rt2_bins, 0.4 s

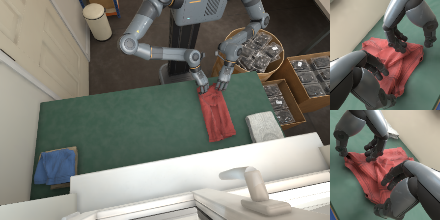R 429 -44 39, 5 1 -100, 92 38 5, 43, tips 17 17 124, 26 77 125, 6 77 125, -15 77 121. L 436 72 39, 6 -3 -100, -88 47 -6, 43, tips 17 -17 123, 26 -77 124, 6 -77 125, -15 -77 121. Base. Camera 901 -396 974, -36 9 -93, 22 97 1

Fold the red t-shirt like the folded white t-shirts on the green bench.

0 128 128 126 128 128 128 138 128 128 128 128 128 128 128 128 128 128 128 128 128 128 125 128 128 128 139 128 128 128 128 128 128 128 128 128 128 128 128 128 128 128
